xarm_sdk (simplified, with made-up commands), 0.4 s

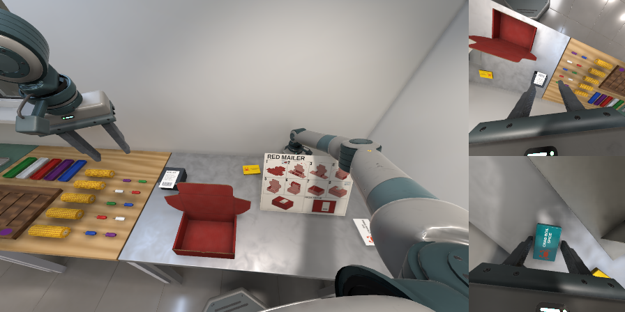R 703 -508 17, 3 1 -100, -32 95 0, 75. L 529 218 482, 26 4 -97, -18 98 -1, 60. Base. Camera 136 -22 779, 69 -18 -70, -26 -97 0
right.set_servo_cartesian([702.8, -508.5, 16.9, 180.0, 2.0, -161.1])
right.set_gripper_position(495)
left.set_servo_cartesian([529.5, 218.0, 481.8, -179.6, 15.0, -169.6])
left.set_gripper_position(397)
base.move(0.0, 0.0, 0.0)

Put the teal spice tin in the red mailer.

right.set_servo_cartesian([702.8, -509.0, 17.4, 179.9, 2.0, -161.1])
right.set_gripper_position(456)
left.set_servo_cartesian([529.3, 217.8, 482.0, -179.7, 15.0, -169.6])
base.move(0.1, -0.1, 0.0)
